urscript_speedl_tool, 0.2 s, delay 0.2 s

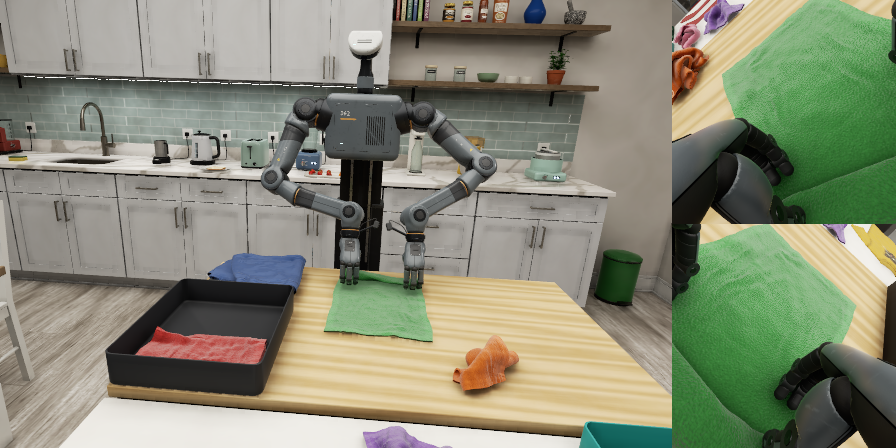R 78 575 1334, 2 96 29, -7 29 -96, 32, tips 17 23 124, 26 71 125, 6 71 125, -15 72 121. L 264 573 1308, 4 96 27, 6 -28 96, 32, tips 17 -23 124, 26 -71 125, 6 -72 125, -15 -72 121. Base. Camera 1388, 1 28 96, 100 -3 0

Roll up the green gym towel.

speedl(in_tool([0.001, 0.001, 0.003, -0.03, 0.01, 0.00]), a=5) # right
rq_move(153) # right
set_thumb([0.000, 0.000, 0.000]) # right
set_index([0.000, 0.000, 0.000]) # right
set_middle([0.000, 0.000, 0.000]) # right
set_ring([0.000, 0.000, 0.000]) # right
speedl(in_tool([0.002, -0.001, 0.000, 0.01, -0.04, -0.02]), a=5) # left
rq_move(155) # left
set_thumb([0.000, 0.000, 0.000]) # left
set_index([0.000, 0.000, 0.000]) # left
set_middle([0.000, 0.000, 0.000]) # left
set_ring([0.000, 0.000, 0.000]) # left
set_base([0.000, 0.000, 0.00])
